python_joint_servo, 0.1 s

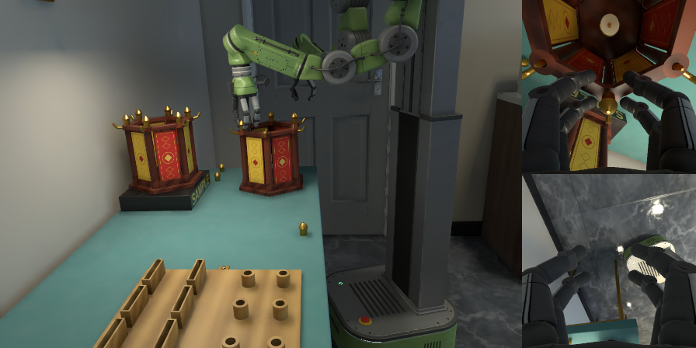R joints 81 -11 64 58 122 146 -113, 152 -616 191, 0 0 -100, -90 43 0, 51, tips 18 -33 147, 18 33 147, -18 32 146, -18 -32 146. L joints -18 6 53 55 115 155 57, 523 46 216, -3 -1 -100, -24 97 0, 30, tips 18 23 147, 18 -23 146, -18 -23 146, -18 23 146. Torso joints 821. Base. Camera 681 1294 455, -14 -94 -31, -98 17 -6
right.servo_j([1.405, -0.188, 1.123, 1.019, 2.124, 2.548, -1.978])
right.gripper.move(0.051)
right.move_thumb(0.018, -0.033, 0.147)
right.move_index(0.018, 0.033, 0.147)
right.move_middle(-0.018, 0.032, 0.146)
right.move_ring(-0.018, -0.032, 0.146)
left.servo_j([-0.321, 0.100, 0.931, 0.961, 2.004, 2.706, 0.986])
left.gripper.move(0.030)
left.move_thumb(0.018, 0.023, 0.147)
left.move_index(0.018, -0.023, 0.146)
left.move_middle(-0.018, -0.023, 0.146)
left.move_ring(-0.018, 0.023, 0.146)
torso.move(0.821)
base.move(0.000, 0.000, 0.000)

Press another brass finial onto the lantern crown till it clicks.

right.move_thumb(0.018, -0.034, 0.147)
right.move_ring(-0.018, -0.033, 0.146)
left.servo_j([-0.321, 0.099, 0.923, 0.969, 2.008, 2.700, 0.991])
left.move_index(0.018, -0.023, 0.147)
